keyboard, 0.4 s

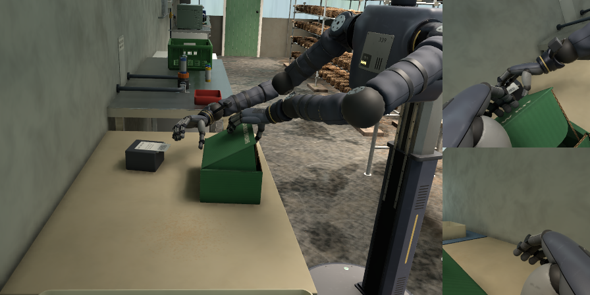R -88 490 1324, -4 59 -81, -76 -54 -36, 71, tips 15 3 124, 21 89 126, 4 89 125, -12 90 122, -27 92 108. L 95 444 1286, -27 90 35, 88 38 -30, 71, tips 14 -3 125, 21 -90 125, 4 -90 125, -12 -90 122, -28 -92 108. Base. Camera 1406, 1 36 93, 100 -4 0

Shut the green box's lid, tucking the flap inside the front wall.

R> thumb 1 1 0 L> d19 f14 w2 k3 l8 x7 thumb 2 -1 0 index 0 1 1 little 0 2 1
